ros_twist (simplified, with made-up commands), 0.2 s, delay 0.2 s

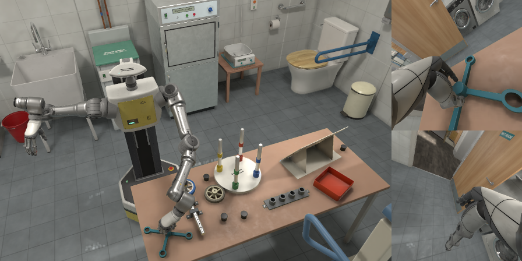R 227 -572 1093, 5 -3 -100, 87 -50 6, 104, tips 9 -10 133, 25 112 135, 7 113 135, -11 113 131. L 774 -25 759, 1 -5 -100, -17 98 -5, 28, tips 13 -19 134, 16 -80 135, 7 -47 80, -11 -43 71. Base. Camera 1637 -117 2207, -72 23 -66, 34 94 -3

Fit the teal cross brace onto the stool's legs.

right_twist: {linear: {x: 0.000, y: 0.000, z: 0.000}, angular: {x: 0.00, y: 0.00, z: 0.00}}
right_gripper: {position: 0.104}
right_thumb: {thumb_x: 0.000, thumb_y: 0.000, thumb_z: 0.000}
right_index: {index_x: 0.000, index_y: 0.000, index_z: 0.000}
right_middle: {middle_x: 0.000, middle_y: 0.000, middle_z: 0.000}
right_ring: {ring_x: 0.000, ring_y: 0.000, ring_z: 0.000}
left_twist: {linear: {x: -0.001, y: 0.000, z: -0.004}, angular: {x: 0.00, y: 0.00, z: 0.00}}
left_gripper: {position: 0.021}
left_thumb: {thumb_x: 0.006, thumb_y: -0.007, thumb_z: 0.000}
left_index: {index_x: 0.000, index_y: 0.007, index_z: 0.000}
left_middle: {middle_x: 0.000, middle_y: 0.000, middle_z: 0.000}
left_ring: {ring_x: 0.000, ring_y: 0.000, ring_z: 0.000}
cmd_vel: {linear: {x: 0.000, y: 0.000}, angular: {z: 0.00}}
